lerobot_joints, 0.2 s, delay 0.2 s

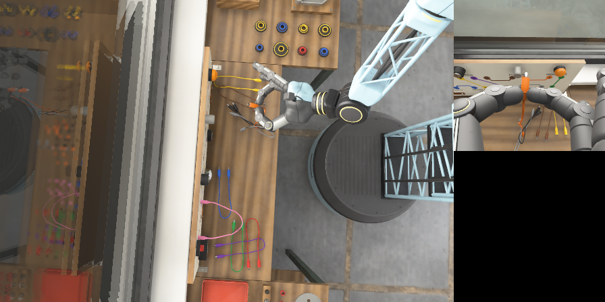R joints 47 48 37 137 4 -54 58, 702 -119 373, 84 -9 -54, -10 -99 -1, 3, tips 0 -21 159, 30 105 172, 0 6 162, -30 92 178. Torso joints 803. Base. Camera 793 118 1467, 0 -9 -100, -100 -3 1
{"j1.pos": 47.0, "j2.pos": 47.8, "j3.pos": 37.2, "j4.pos": 137.2, "j5.pos": 3.9, "j6.pos": -53.6, "j7.pos": 58.3, "grip.pos": 2, "thumb_x.pos": 0.0, "thumb_y.pos": -20.6, "thumb_z.pos": 158.8, "index_x.pos": 30.3, "index_y.pos": 105.1, "index_z.pos": 172.0, "middle_x.pos": 0.0, "middle_y.pos": 6.2, "middle_z.pos": 161.5, "ring_x.pos": -30.3, "ring_y.pos": 91.8, "ring_z.pos": 177.5, "t1.pos": 802.6, "forward.pos": 0.0, "left.pos": 0.0, "turn_left.pos": 0.0}

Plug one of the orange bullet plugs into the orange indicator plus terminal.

{"j1.pos": 47.8, "j2.pos": 46.0, "j3.pos": 38.1, "j4.pos": 137.8, "j5.pos": 3.2, "j6.pos": -52.4, "j7.pos": 58.8, "grip.pos": 0, "thumb_x.pos": 0.0, "thumb_y.pos": -10.5, "thumb_z.pos": 152.8, "index_x.pos": 30.3, "index_y.pos": 100.6, "index_z.pos": 174.0, "middle_x.pos": 0.0, "middle_y.pos": -9.8, "middle_z.pos": 150.5, "ring_x.pos": -30.3, "ring_y.pos": 94.0, "ring_z.pos": 176.8, "t1.pos": 802.5, "forward.pos": 0.0, "left.pos": 0.0, "turn_left.pos": 0.0}
